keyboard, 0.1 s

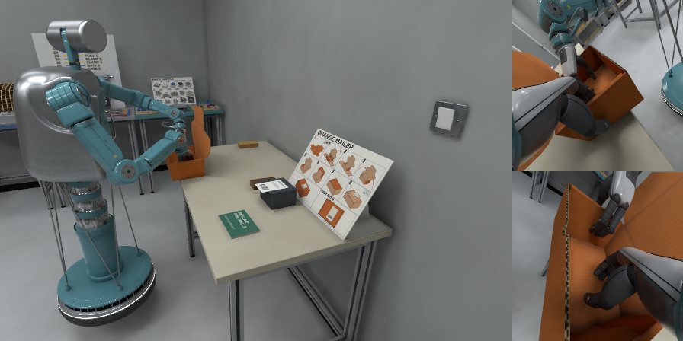R -344 569 1321, 1 100 0, 25 0 97, 40, tips 15 21 124, 20 77 125, 4 76 125. L -401 539 1458, 1 100 -3, -39 3 92, 30, tips 16 -28 123, 21 -72 125, 4 -73 125. Base. Camera 1366, 0 40 92, 100 -1 0

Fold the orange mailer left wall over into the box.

R> z3 L> w1 x5 thumb 0 -2 0 middle 0 1 0
